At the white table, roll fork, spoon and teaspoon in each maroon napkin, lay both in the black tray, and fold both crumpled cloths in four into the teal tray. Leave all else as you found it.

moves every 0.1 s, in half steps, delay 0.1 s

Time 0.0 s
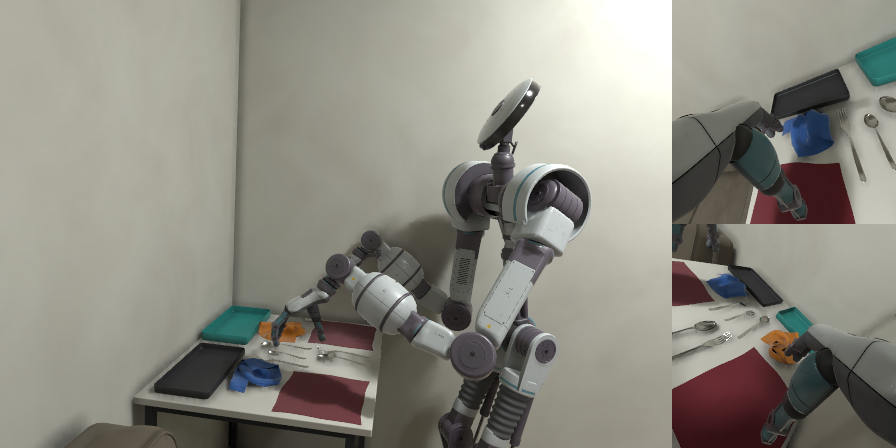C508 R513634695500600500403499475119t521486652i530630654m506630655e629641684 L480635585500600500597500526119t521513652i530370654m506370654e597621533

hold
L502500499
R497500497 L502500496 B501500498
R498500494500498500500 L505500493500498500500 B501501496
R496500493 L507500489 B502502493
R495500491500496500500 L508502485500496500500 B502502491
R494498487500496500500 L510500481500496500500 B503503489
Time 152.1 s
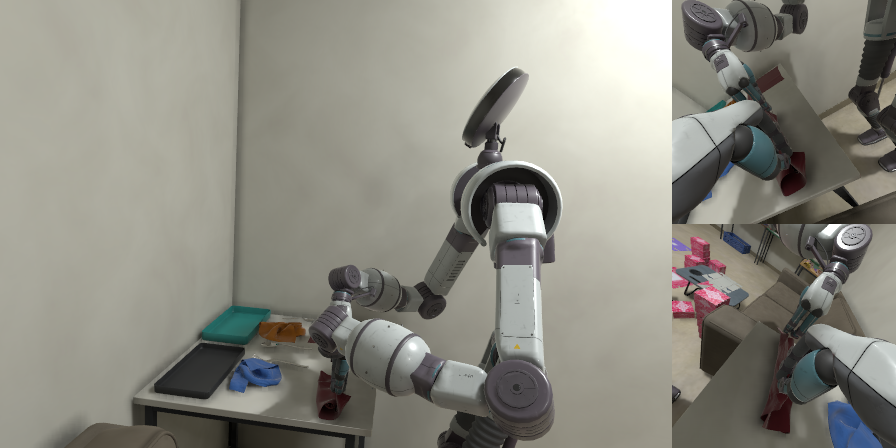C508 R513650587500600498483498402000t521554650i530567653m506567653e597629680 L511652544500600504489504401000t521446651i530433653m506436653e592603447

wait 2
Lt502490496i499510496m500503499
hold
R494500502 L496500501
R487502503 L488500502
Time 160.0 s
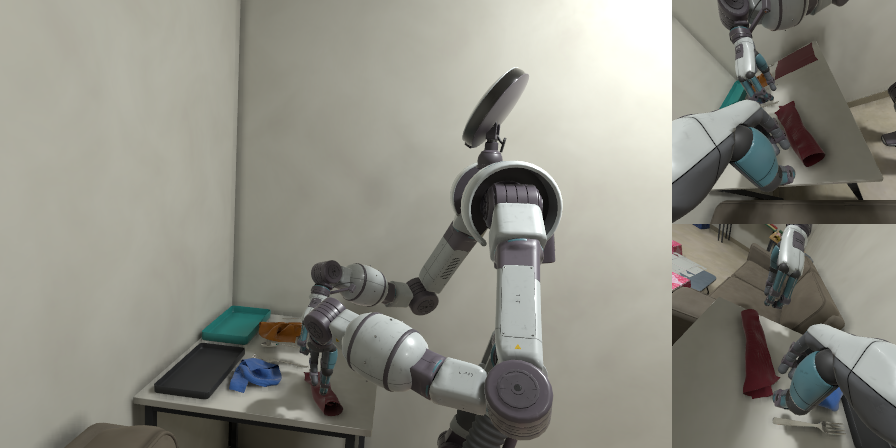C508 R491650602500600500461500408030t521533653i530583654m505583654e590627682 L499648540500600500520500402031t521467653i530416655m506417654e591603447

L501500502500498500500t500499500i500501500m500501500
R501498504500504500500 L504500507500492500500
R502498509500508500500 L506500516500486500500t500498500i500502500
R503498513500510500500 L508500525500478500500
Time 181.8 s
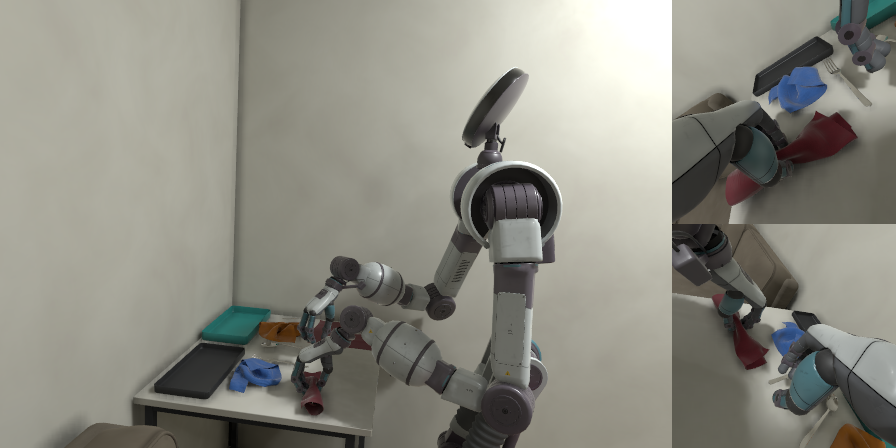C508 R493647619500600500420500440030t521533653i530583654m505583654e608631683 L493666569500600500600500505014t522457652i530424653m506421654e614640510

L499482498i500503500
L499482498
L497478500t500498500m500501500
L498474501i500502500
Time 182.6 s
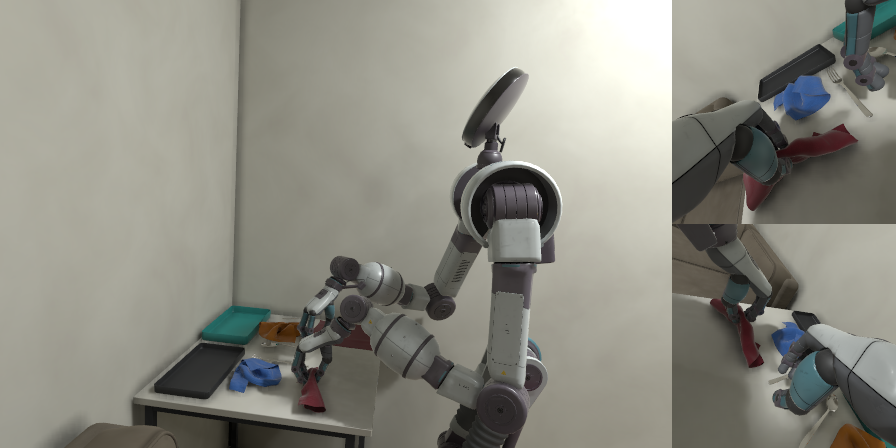C508 R493647619500600500420500440030t521533653i530583654m505583654e608631683 L492657569500600500600500505006t522453651i530428653m506424653e611640511

L497484500t500497499i500503499
Lm500502500
L500498500
hold
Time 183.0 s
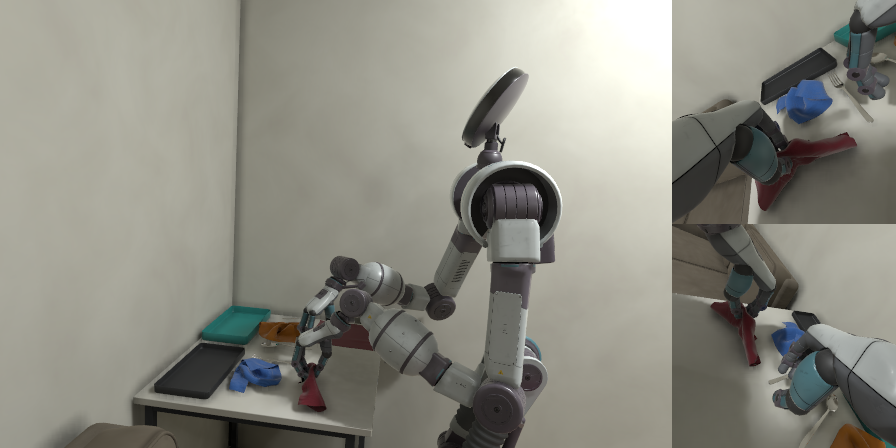C508 R493647619500600500420500440030t521533653i530583654m505583654e608631683 L492654569500600500600500505004t522452651i530430653m506426653e610640511

hold
hold
hold
hold
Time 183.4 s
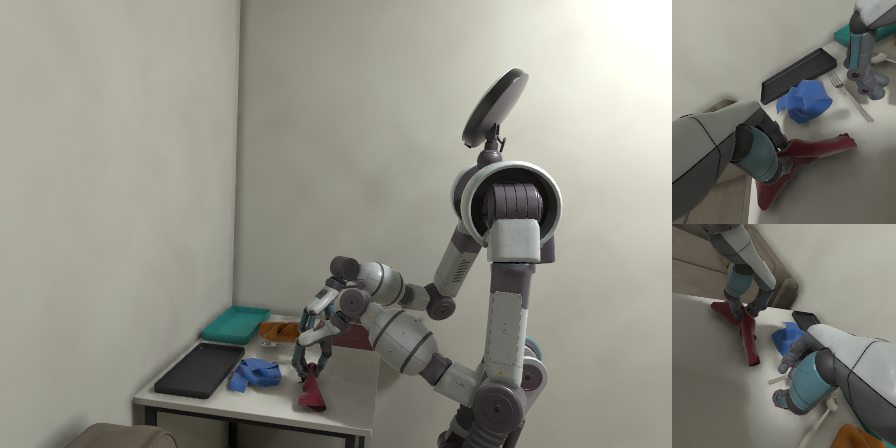C508 R493647619500600500420500440030t521533653i530583654m505583654e608631683 L492654569500600500600500505004t522452651i530430653m506427653e610640511

L496502501
L490506501
L486510499
L483514499
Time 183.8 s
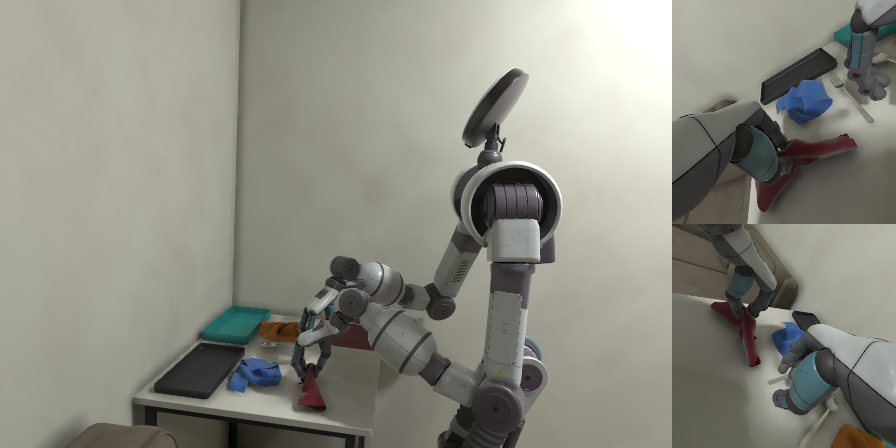C508 R493647619500600500420500440030t521533653i530583654m505583654e608631683 L490655569500600500600500505004t522452651i530430653m506427653e608640512

L483516499
L484516500
L484518500t500498500
L484518500e490498495
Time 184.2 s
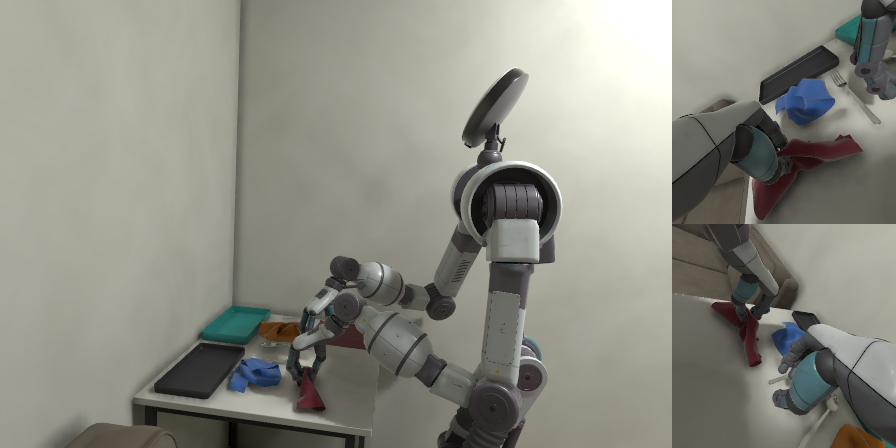C508 R493647619500600500420500440030t521533653i530583654m505583654e608631683 L487658569501600500600499505003t522451651i530430653m506427653e607640512

L486516499i500502500
L487516498t500498500m500501500
L492514499
L493510501t500497499i500503499m500502500
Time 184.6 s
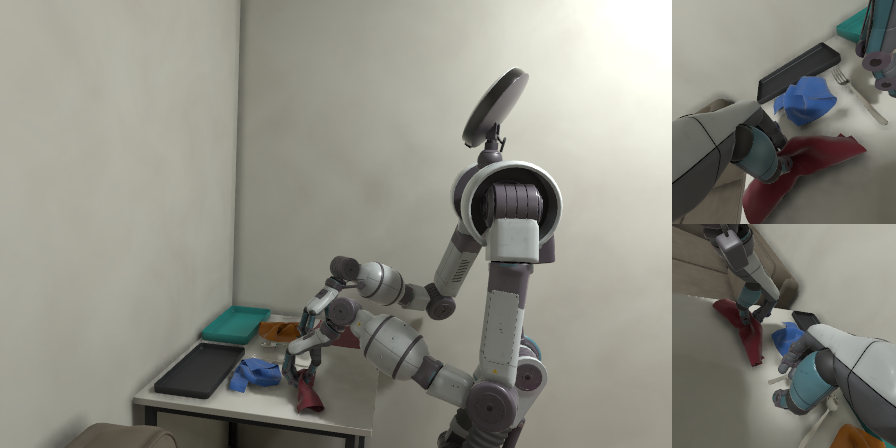C508 R493647619500600500420500440030t521533653i530583654m505583654e608631683 L484662569501600500600499505002t522451651i530430653m506427653e605640511

Lt500496499
hold
hold
Li500503499
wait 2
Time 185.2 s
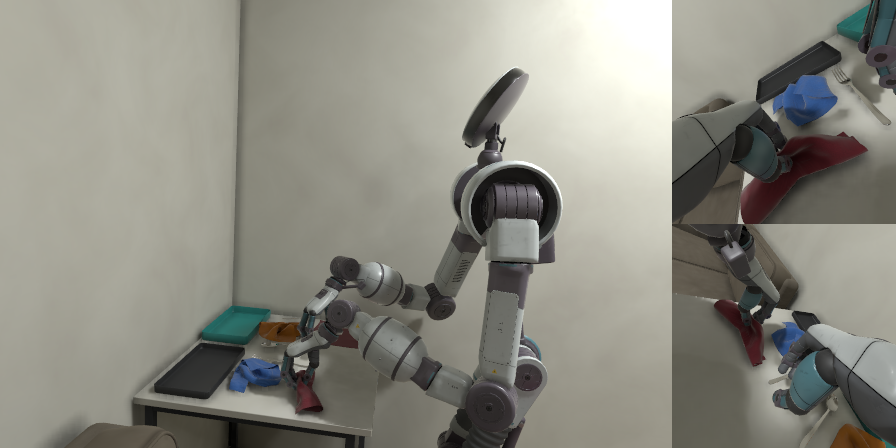C508 R493647619500600500420500440030t521533653i530583654m505583654e608631683 L483663569500600500600500505001t522451652i530430653m506429653e605640512

Lt500498500
Lt500502500i500499500m500499500
Lt499508501i500495501m499496501
Lt499511501i500492501m499494501
Lt499510501i500493501
Lt500505501
hold
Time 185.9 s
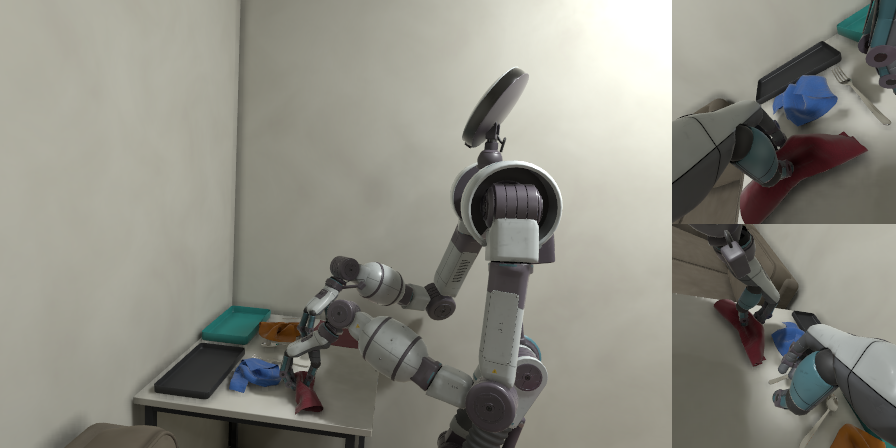C508 R493647619500600500420500440030t521533653i530583654m505583654e608631683 L483663569500600500600500505018t521461653i530423654m505423654e605640512

hold
Lt500504500i500497500m500497500
Lt500505500
Lt500505500
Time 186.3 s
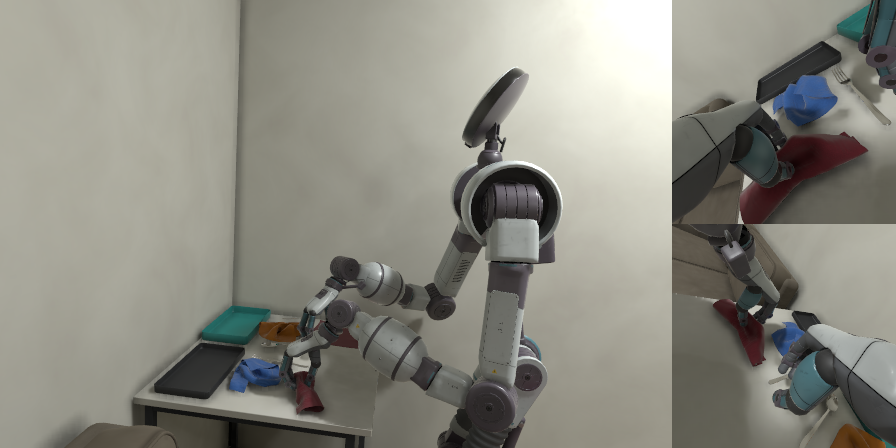C508 R493647619500600500420500440030t521533653i530583654m505583654e608631683 L483663569500600500600500505021t521462653i530421654m505421655e605640512

Lt501504500
Lt501505500i500497500m500497500
Lt501506500i500497500m500496500
hold
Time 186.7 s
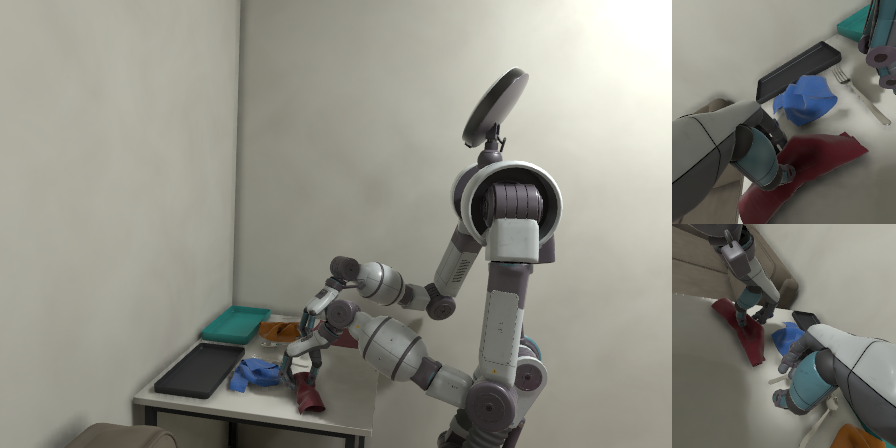C508 R493647619500600500420500440030t521533653i530583654m505583654e608631683 L483663569500600500600500505029t522467653i530418654m505418655e605640512

Lt500504500
Lt500506500i500496500m500497500
L500502500
Lt500506501i500496500m500496500
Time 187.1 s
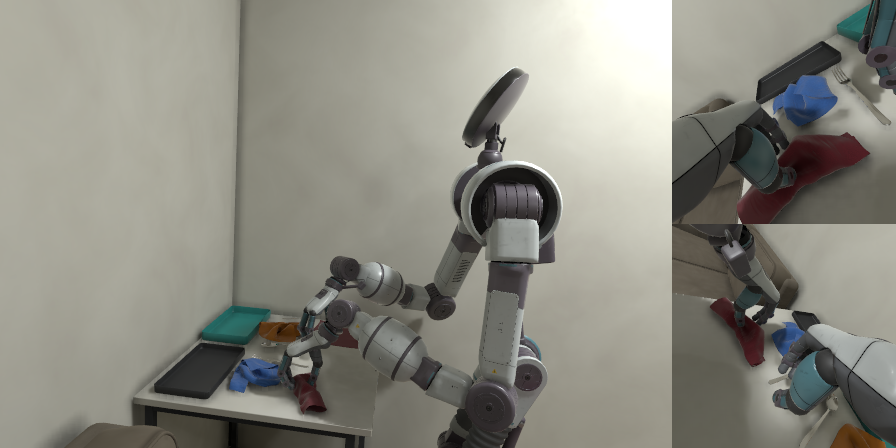C508 R493647619500600500420500440030t521533653i530583654m505583654e608631683 L483662569500600500600500505037t522472653i530415655m505415655e605640512

Lt500507501i500496500m500496500
hold
hold
Lt500503500i500497500m501497500
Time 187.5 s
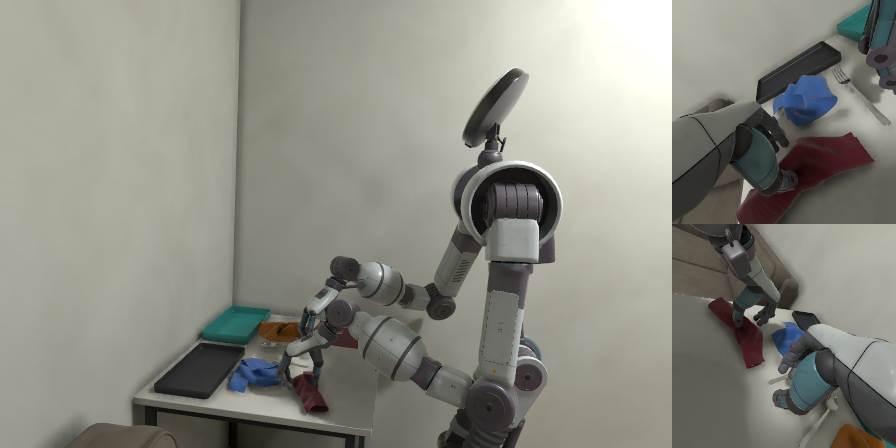C508 R493647619500600500420500440030t521533653i530583654m505583654e608631683 L483662569501600500600499505048t521478654i530410655m505411655e605640512

Lt500504500i500497500m501496500
Li500497500
Lt501502500
L500496500t501504500i500497500m500497500
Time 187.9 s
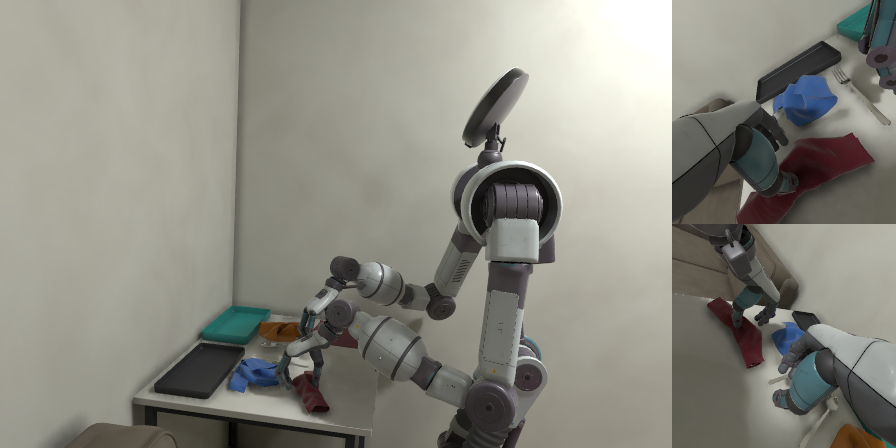C508 R493647619500600500420500440030t521533653i530583654m505583654e608631683 L483663569501600500600499505053t521480653i530407655m506407655e605640512

L500486497t501503500
L499478498i500496500m500496500
L499474498i500497500
L502472499t500501500i500496500m500497500
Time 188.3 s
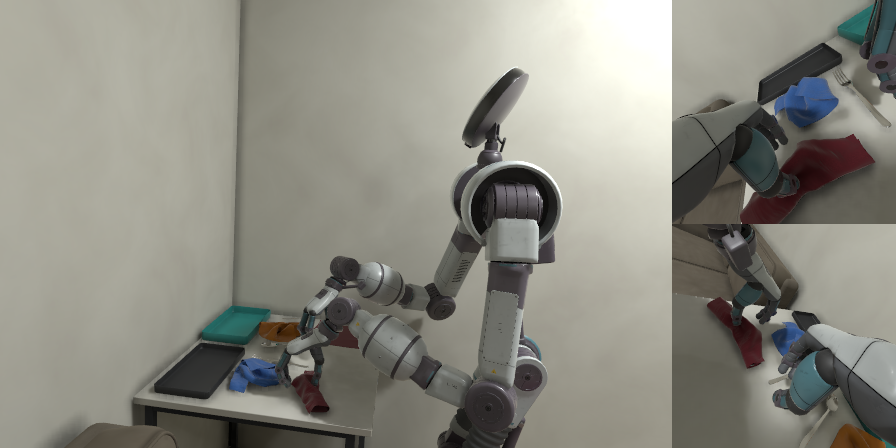C508 R493647619500600500420500440030t521533653i530583654m505583654e608631683 L483659569500600500600500505059t522483653i530404655m506403655e604640512

L506468495t500502500i500496500m500496500
L509466492
L511464491t500504500i500496500m500496500
L509470495
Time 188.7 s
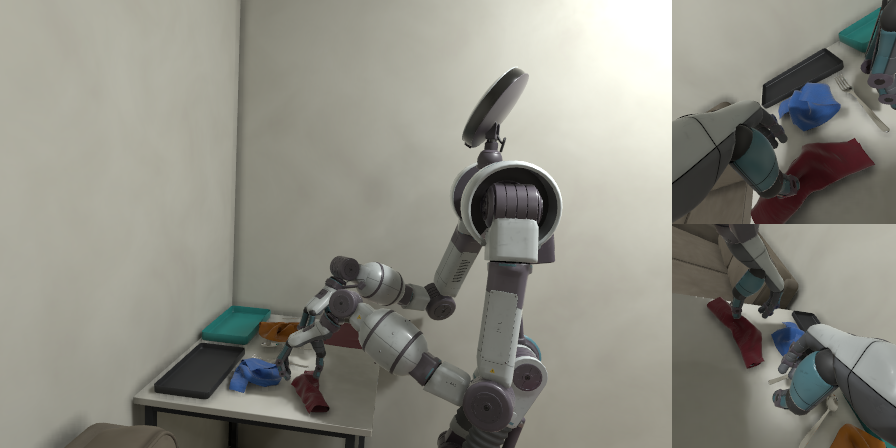C508 R493647619500600500420500440030t521533653i530583654m505583654e608631683 L485653568500600500600500505065t522485653i530400655m506399655e603640511

hold
L500498500
hold
hold
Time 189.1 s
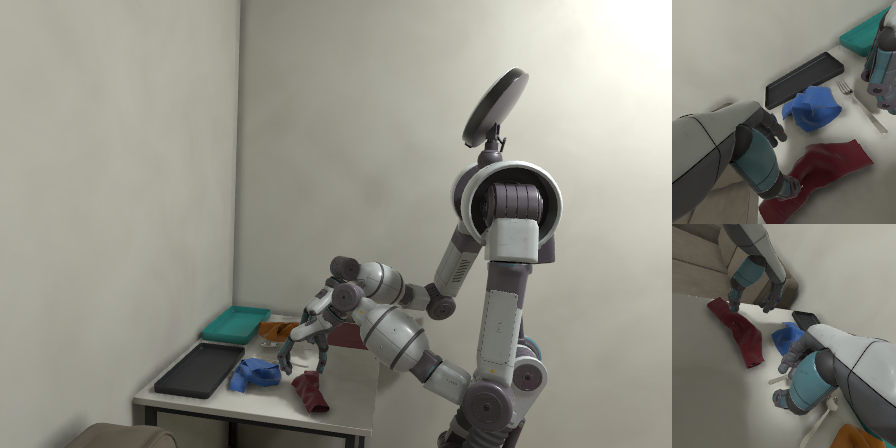C508 R493647619500600500420500440030t521533653i530583654m505583654e608631683 L486650567500600500600500505070t522487653i530397655m506397655e603640511

R499500490500504500500t500498500i500502500m500502500 L505500490
R497500481500508500500 L510502481
R498502473500512500500t500496500i500504500m500504500 L514504473
R497502469501512502500t500499500i500501500m500501500 L515504469
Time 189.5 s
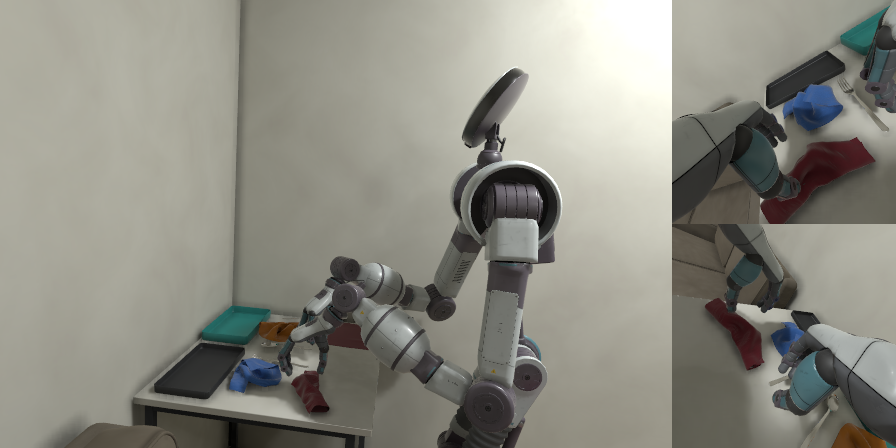C508 R493647617500600499418500443033t521531653i530585654m505585654e608632680 L487650565500600500600500505070t522487653i530397655m506397655e605639509

R496506467503514500500t500496500i500504500m500504500 L517506467
R494506465500514500500t500498500i500501500m500501500 L517506470
R496508467500514500500t500495500i500505500m500505500 L516510476
R496508467500514500500t501499500i500501500m500501500 L513508481i500499500m500499500
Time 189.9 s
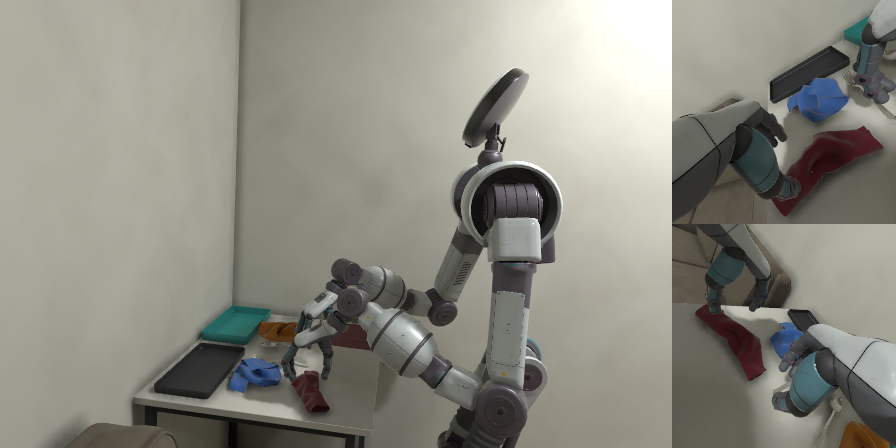C508 R492649610500600500413500451039t521528653i530588654m505588654e608635672 L490651558500600500600500505070t522487653i530397655m506397655e610638504

R497510469500514500500t501496500i500504500m500504500 L511508482498504501500
R496510467501514502500t500499500i500501500m500501500 L511510485500508500500t500501500
R495512470501514502500t500495500i500504500m500504500 L510512487500512500500i500498500m500498500
R494512468500512500500t500498500i500501500m500501500e496506477 L509512489500512500500t500501500
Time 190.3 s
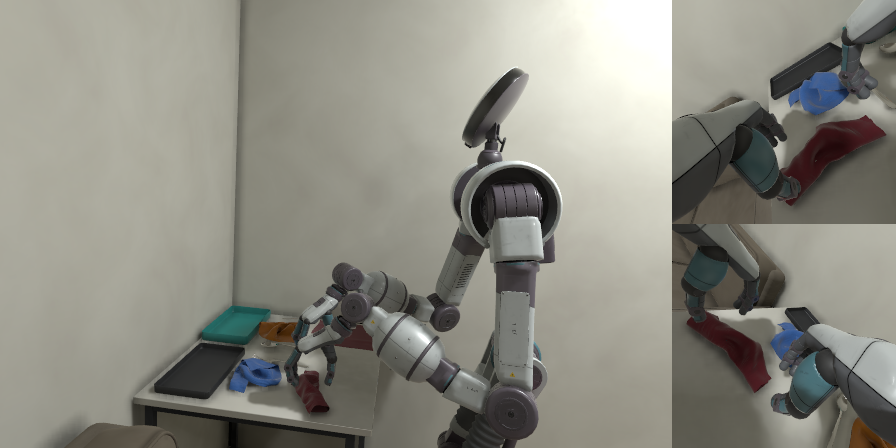C508 R491651603500600500408500461045t521525653i530591654m505591654e608637664 L493653555500600500600500501071t522488653i530396655m506397655e614637499

R495516470500512500500t500495500i500504500m500504500e497504484 L508514491500512500500t500502500m500498500
R497518471500514500500t500499500i500501500m500501500e493500495 L508516494500512500500
R499524472500514500500t500496500i500504500m500504500e492496506 L506516495500512500500t500502500i500498500m500498500
R501528476501512502500t500499500i500501500m500501500e490494516 L506514495502512499500t500502500
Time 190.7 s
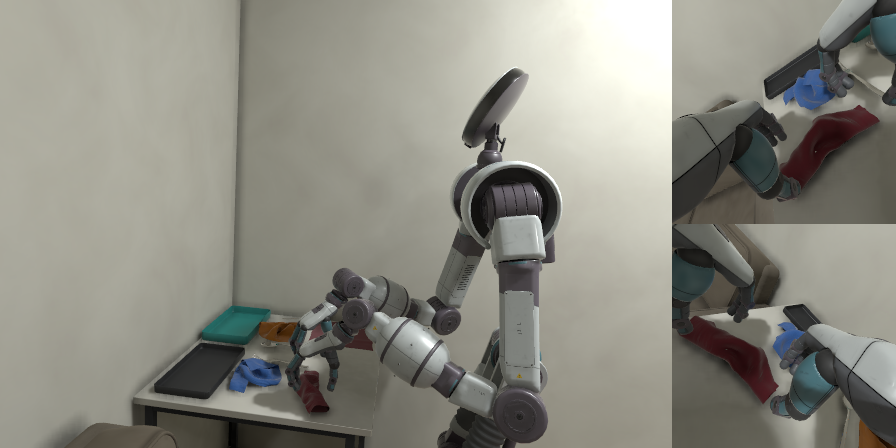C508 R490654597500600500405500470052t521522653i530594654m505594654e606637663 L494656553500600500600500492075t522489653i530395655m506395655e615635493

R502526480501510502500t500496500i500504500m501504500e497498505 L505512496502510499500
R501520486500508500500t500493500i500507500m501506500 L502510499500506500500
R501510492t500493500i500507500m500507500
Rm500505500
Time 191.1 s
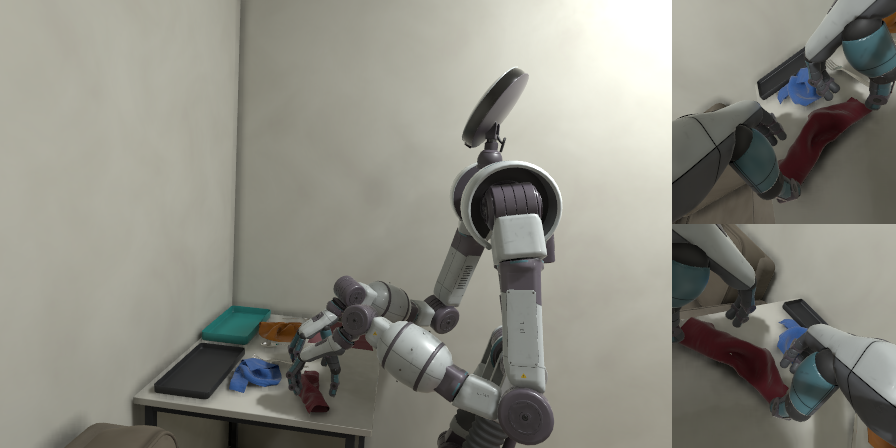C508 R490659593500600500403500476065t521515653i530601654m506601655e606637662 L495659552500600500599500486077t522491653i530393655m506393655e616634490

hold
hold
R496526498 L503526503
R495550497 L504548505
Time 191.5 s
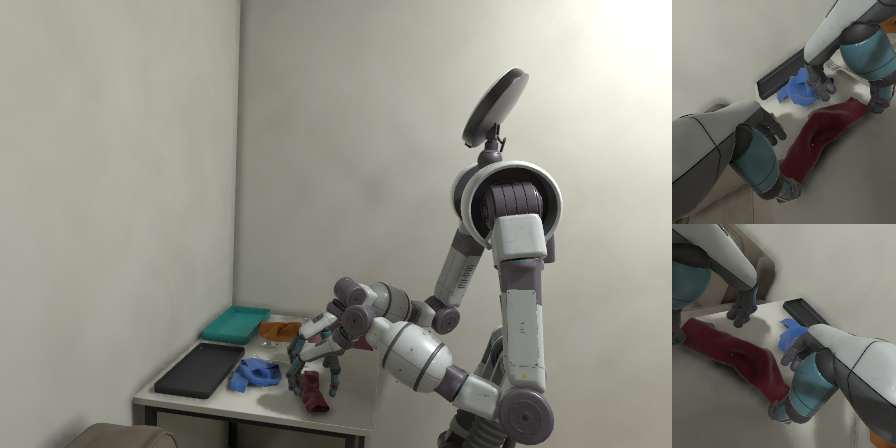C508 R490659593500600500403500476069t521513653i530603654m506603654e606637662 L495659553500600500599500486077t522491653i530393655m506393655e616634490

R497552497 L505552503
R497530500 L500530500
R497512500 L500516500
R500506500
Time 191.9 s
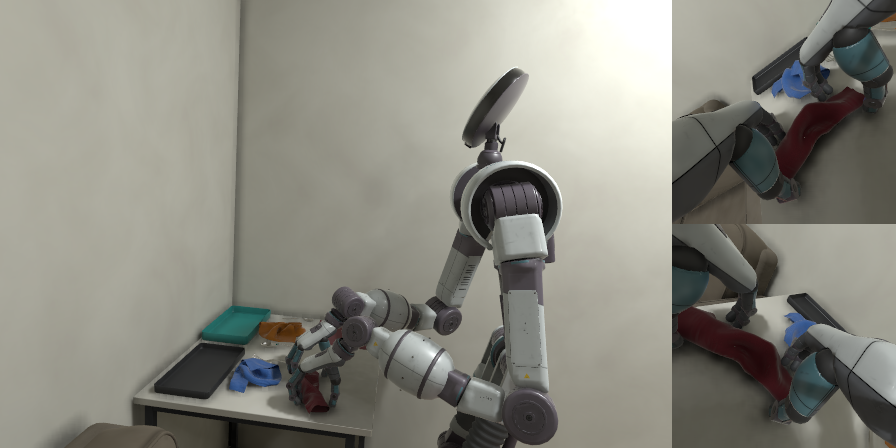C508 R489668593500600500403500476069t521513653i530603654m506603654e608638662 L495668553500600500599500486078t522491653i530393655m506393655e619634491

hold
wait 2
R500504500 L500502500
R500506500 L500504500
hold
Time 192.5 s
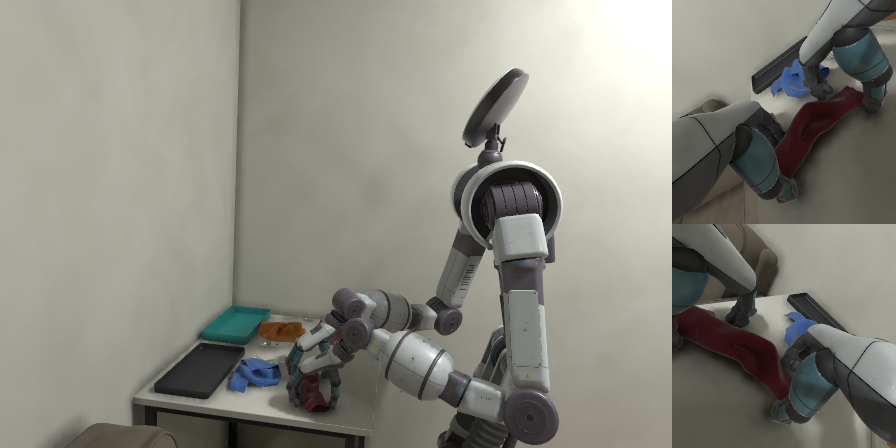C508 R489668593500600500403500476069t521513653i530603654m506603654e608638662 L495668553500600500599500486078t522491653i530393655m506393654e619634491

Ri499501500
hold
Rt501499500
Rt501501500i500498500m500499500 Lt500499500i499502500m500502500
Rt501503500 Lt500497500m500501500
Rt501507500i500495500m500498500 Lt500492500i500506500m500503500
Rt501511500i500493500m500497500 Lt500486500i500508500m500505500
Rt501512499i500492500m500496500 Lt501483499i500510500m500506500
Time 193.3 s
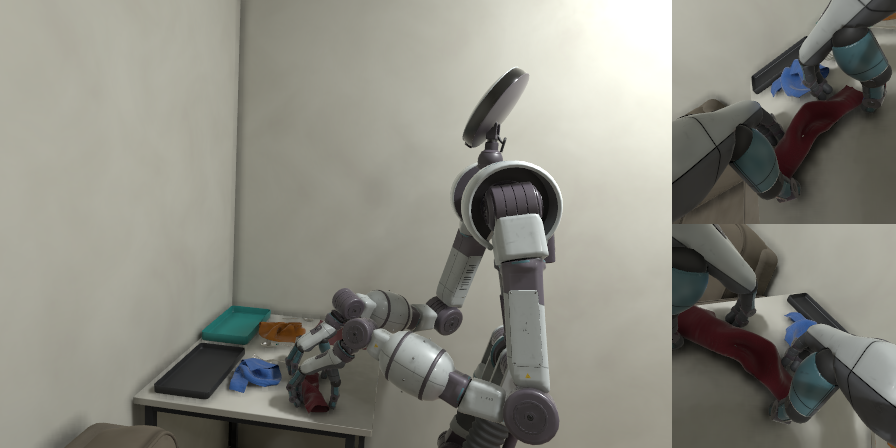C508 R489668593500600500403500476063t522517653i530600654m506602654e608638662 L496668553500600500599500486070t521486653i530398655m506395654e619634491

Rt501515498i500490499m500494499 Lt501483498i500510499m500507499
R498506501500500500500t500510499m500494500 Lt500492499i500506499m500506499
Rt500504500i500494500 L499504498500502500500t500499500i500503500m500504500
Rt499496501i500499501 Lt499506501i500498501m500501501
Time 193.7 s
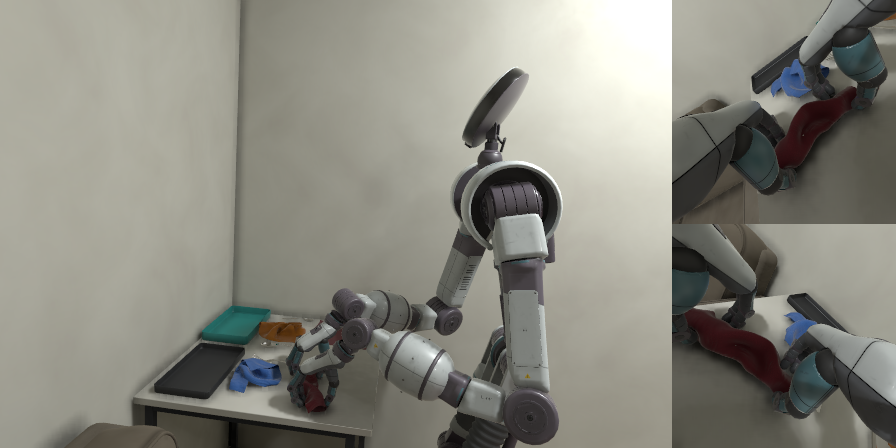C508 R489668593500600500403500476043t523530652i530591654m506595654e609638662 L495668553500600500599500486048t522472652i530406654m506403654e619634491

Rm500498500 L500502500500500500500t499510501i500495501m500498501
Rt499496501i500500501m500498500 Lt499510500i500494500
Rt499496500i500501500 Lt500509500i500494500m500498500
R500506500t500498500 Lt500507500i500495500
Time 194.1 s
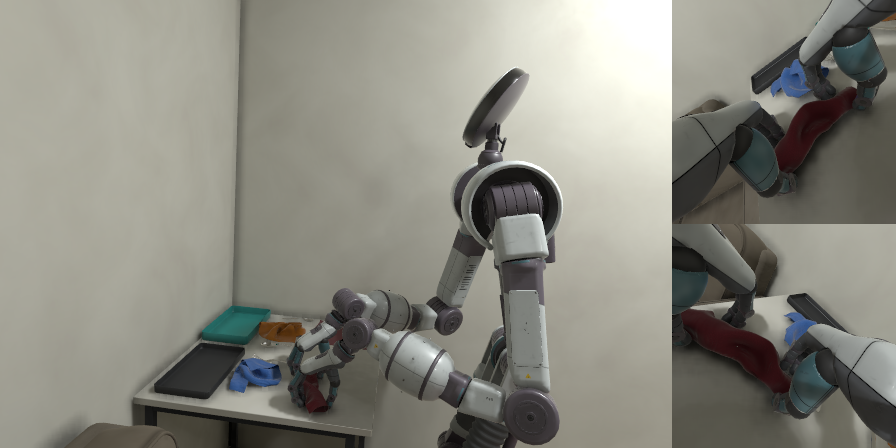C508 R489668593499600500403499476045t522526653i530591654m506593654e609638662 L496668553500600500599500486062t521483653i530401654m506401654e619634491

Rm500499500
hold
Rt500499501 Lt500498500i500500501
Rt500497501m500501501 Lt500492500i500504500m500502500
Rt500496501i500503501 Lt501486499i500508499m500504499
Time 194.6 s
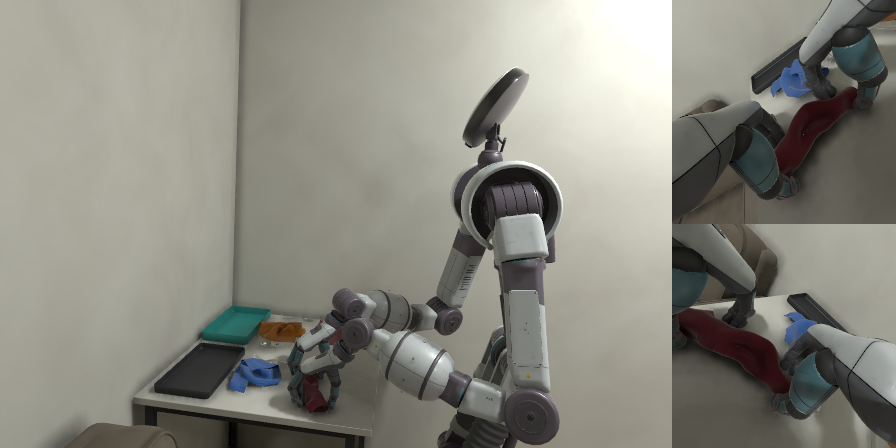C508 R489668593500600500403500476045t522526653i530591654m506593654e608638662 L495668553500600500599500486064t521484653i530400655m506401654e619634491

Rt500495500m500502500 Lt501482498i500511498m500506499
Rt500494500i500503500 Li500509499m500505499
Ri500504500m500502500 Lt500495500i500504500m500504500
Rt500497500i501504500 Lt499506502i500498501m500502501
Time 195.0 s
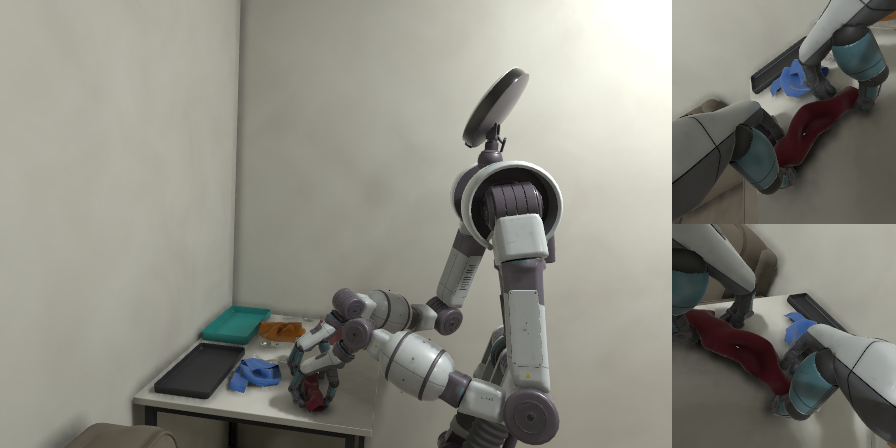C508 R489668593500600500403500476051t522522653i529593654m506594654e609638662 L495668553500600500599500486040t522468651i530410654m506407653e619634491

Lt499508502
Rt500501500i500501500
Rt500506500i500497500m500498500 L500504500t500506500i500498500m500499500
Rt500511499i500493499m500496499 Lt500506500i500498500m500498500
Rt501516498i500490499m500495499 Lm500497500
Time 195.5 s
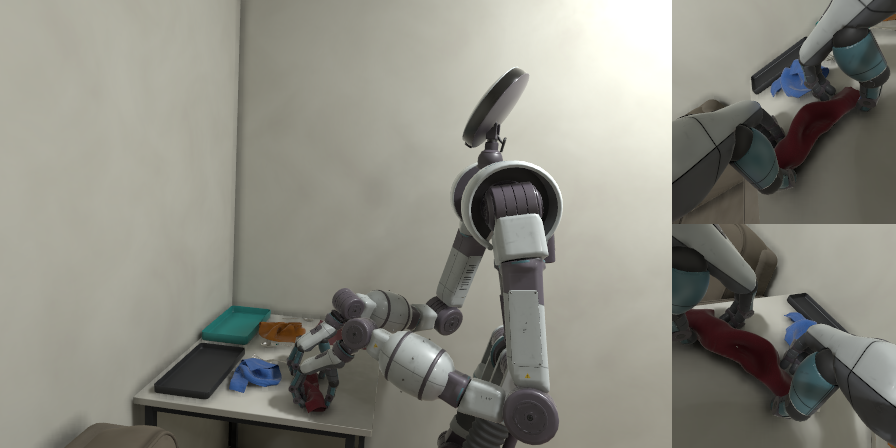C508 R489668593500600500403500476050t522523653i530594654m506594654e609638662 L495668553500600500599500486047t521474653i530407654m506407654e619634491

Rt501513498m500496499 Lt500505500
Rt500503500i500498500m500498500 Li500498500
Rt499496501 Lt500499500i500500501m500501500
Ri500501501m500499501 Lt500494500i500503500m500502500
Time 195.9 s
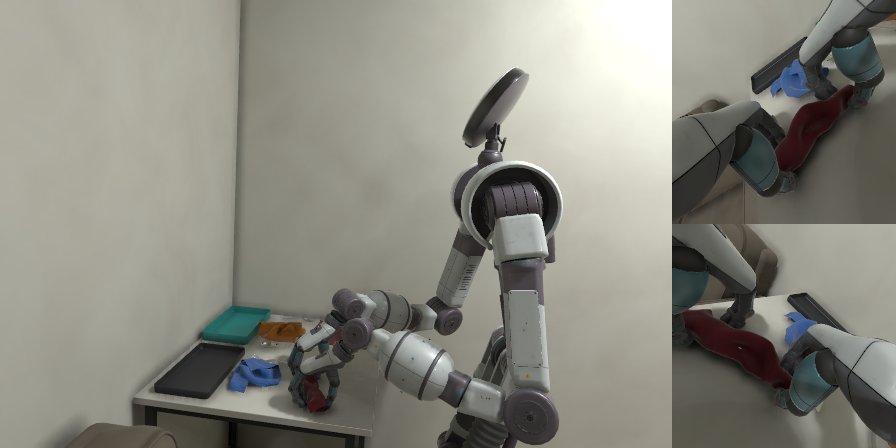C508 R489669593500600500403500476032t522535652i530586653m506589654e609638662 L495668553500600500599500486053t521479653i530406654m506405654e619634491

Rt499495501 Lt501489499i500506499m500503499
Lt501487498i500508498m500504499
Lt501487498i500508499m500505499
Lt500489499i500506500
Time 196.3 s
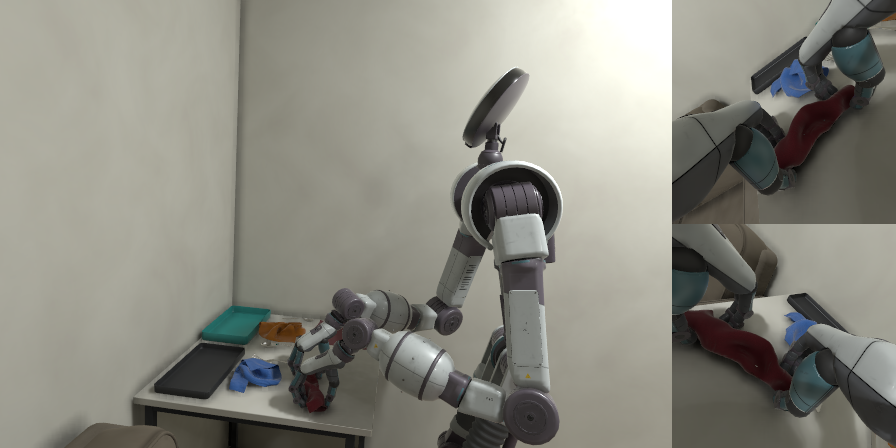C508 R489668593500600500403500476035t521531652i530586654m506589654e609638662 L496668553500600500599500486038t522468652i530412653m506409654e619634491

Rt500499501i500500501m500499500 Lt500491499i500506500m500505500
Lt500492499i500507499m500505500
Rt500505500i500497500m500498500 Lt500496499i500505499
Rt501511498i500493498m500495499 Lt500500501i500503500m500503500
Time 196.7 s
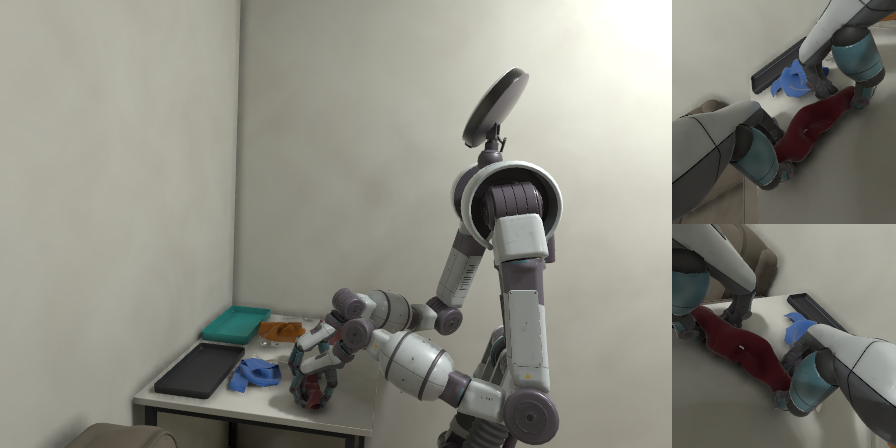C508 R489668593500600500403499476035t521531653i530585655m506588654e609638662 L495668553500600500599500486023t522459651i530418653m506415653e619634491

Rt501512497i500492498m500495499 Lt500503501i500500501
Rt501512497i500493498m500495499 Lt500504502m500500501
Rt501509498i500494499m500496499 Lt499507502i500497501
Rt501510498i500493499m500496499 Lt499503501i500498501m500499501
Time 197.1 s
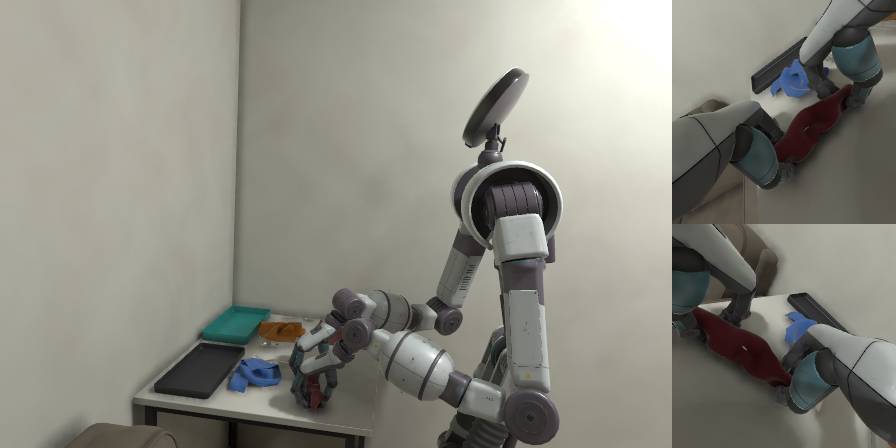C508 R489669593500600500403500476017t522543651i530579653m506582653e609638662 L495668553500600500599500486024t522462652i530418654m506416654e619634491

Ri500493499 Lt500498500i500502500m500501500
Rt500508498i500493499m500497500 Lt500492498i500506499m500503499
Rt500508498i500492498m500496500 Lt501486496i500510497m500505498
Lt501484495i500511497m500506498
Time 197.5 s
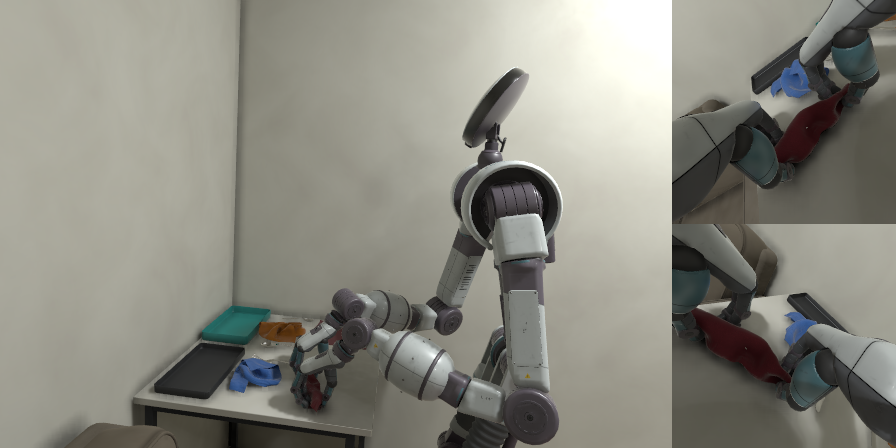C508 R489668593500600500403500476010t523547650i530577654m506578653e609638662 L495668553500600500599500486019t522458652i530420654m506418653e619634491

Rt500508498i500491498m500497500 L500504500
Rt500504499i500493498m500499500
Rt500500501i500496500m500501501 Lt501492498i500508498
Rt499497502i500498500
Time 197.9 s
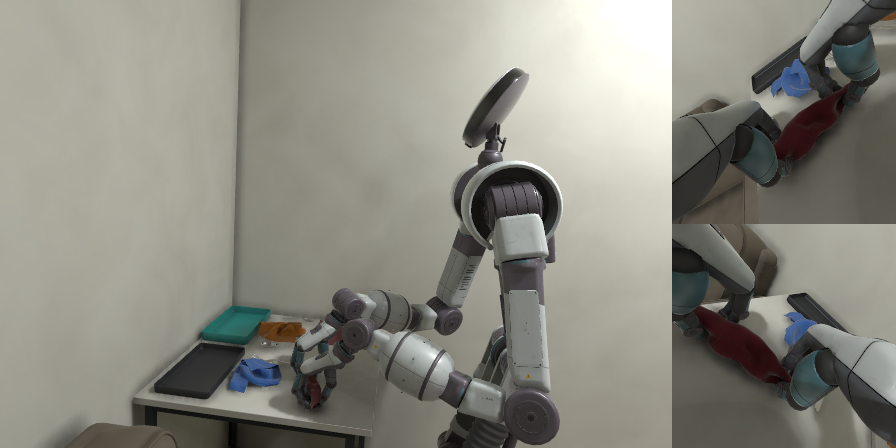C508 R489668593500600500403500476009t522547651i530577654m506576653e608638662 L495668553500600500599500486011t522453650i530422653m506422652e619634491

Lt501492498i500509498m500501500
Rt500501500i500497499m500499500
Rt500504499i500496499 Lt501494498i500507498m500502500
Rt501506499i500495499m500498500
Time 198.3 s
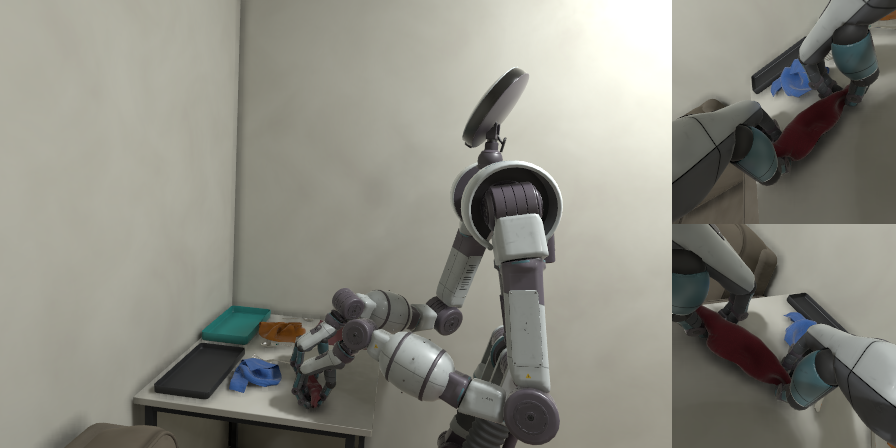C508 R489668593500600500403500476014t521542653i530577654m506577654e608638662 L495668553500600500599500486005t522449649i529426653m506423652e619634491

R500508500i500494499 Lt501494499
Rt501507498 Li500506499m500501500
Rt501509497i499492498m500498499 Li500507499
R502508499t501510497m500497499 Lt501493498m500502500
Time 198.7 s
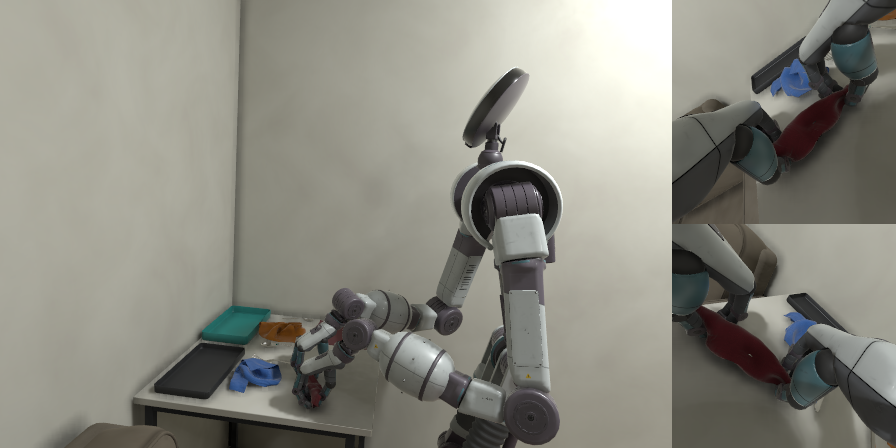C508 R489668593500600500403500476012t521543653i530576655m506575654e608638662 L495668553500600500599500486003t522449650i529426653m506425652e619634491

Rt501511497i500491497 Li500508498
Rt502512497 Lt501492498m500502500
Ri500490497 Li500508498
Rt502513496i500489497m500498499 Lm500502500
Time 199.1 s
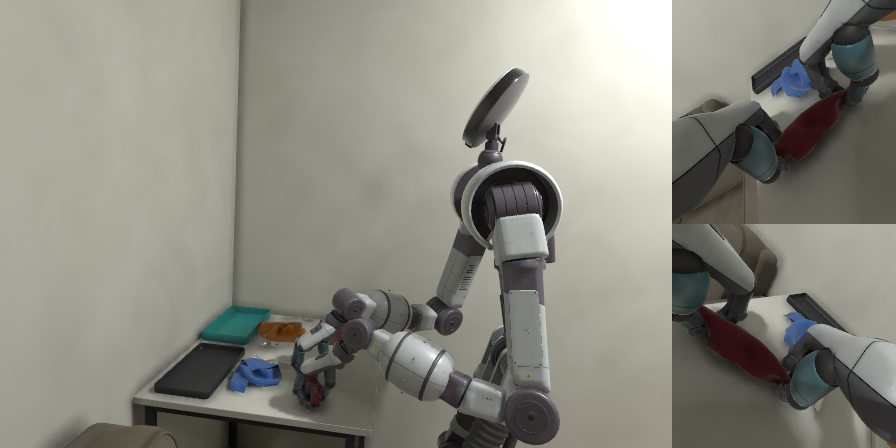C508 R489668593499600500403499476011t521543653i530576654m506573653e609638662 L495668553500600500599500486001t522448650i529427653m506426652e619634491

Rt502514495 Li500509498
Rt502515495i500488496m500497499 Lt501492497
Rt501515495i499488496 Li500508497m500503499
Rt501515495i499487496 Lt501491497i500509497
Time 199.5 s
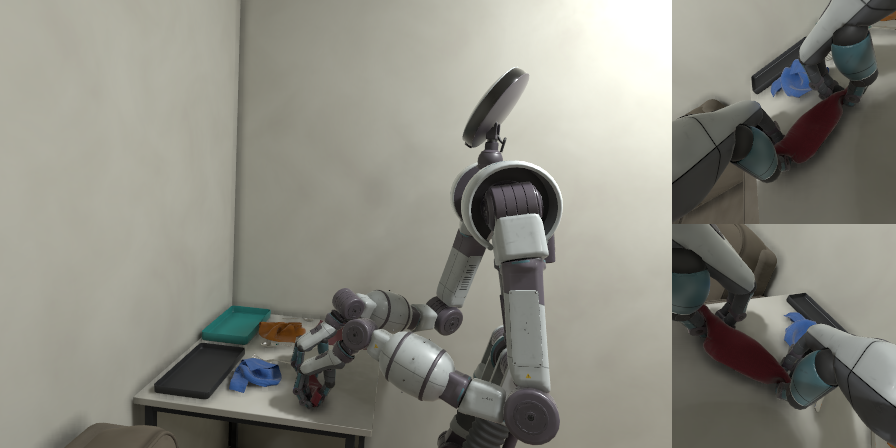C508 R489668593499600500403499477009t522545652i530576654m506573653e609638662 L495668553500600500599500486000t522448650i529429653m506427653e619634491

hold
hold
hold
hold
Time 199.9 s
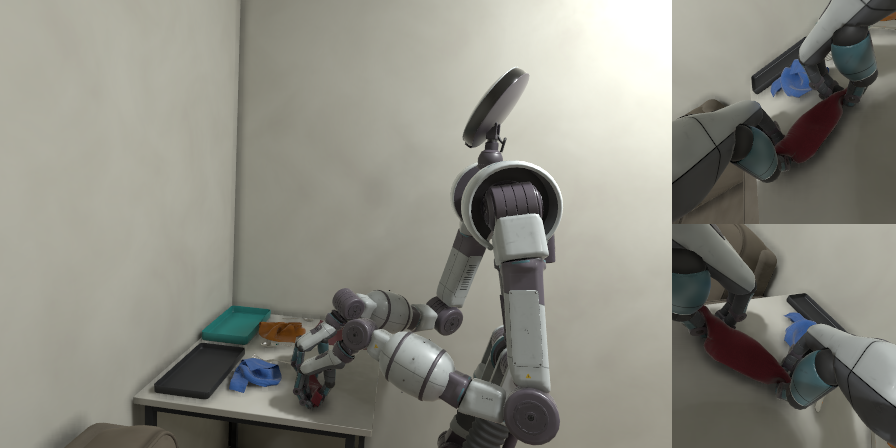C508 R489668593499600500403499476009t522545652i529575654m506573653e609638662 L495668553500600500599500486000t522448650i530429653m506428653e619634491

Rm500497499
hold
hold
hold
